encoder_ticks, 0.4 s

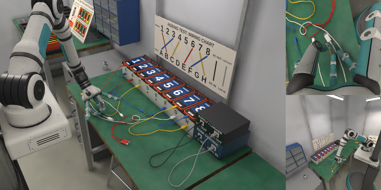R joints -52 52 109 -43 52 -20, 401 218 24, 21 -61 -77, -25 72 -64, 19, tips 0 -18 146, 111 -36 131, 11 13 145, -11 15 146, -109 -35 133. Torso joints 737. Base. Camera 29 -805 861, 43 70 -57, 85 -53 -1
1457,2642,3293,1555,2637,1824,19,0,-18,146,111,-36,131,11,13,145,-11,15,146,-109,-35,133,737,0,0,2048

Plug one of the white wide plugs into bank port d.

1478,2632,3332,1494,2610,1838,26,0,-21,146,114,-37,128,12,18,148,-12,16,146,-113,-37,128,737,0,0,2048
